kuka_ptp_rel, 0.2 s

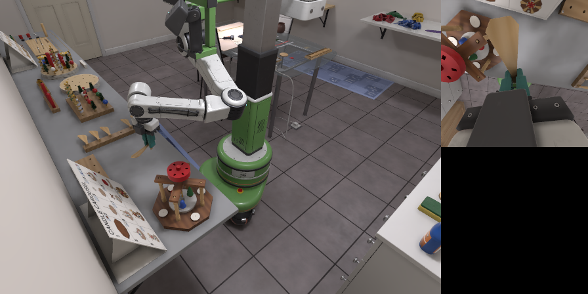R joints -85 73 90 118 -75 -98 -55, 655 163 1023, 0 -2 -100, 39 -92 2, 12. Torso joints 515. Base. Camera 952 977 1718, -48 -58 -66, -78 63 1

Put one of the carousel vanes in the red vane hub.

PTP_REL {A1 -4.15, A2 2.08, A3 -2.23, A4 -4.89, A5 -2.02, A6 0.22, A7 5.57}
GRIP(0.0)
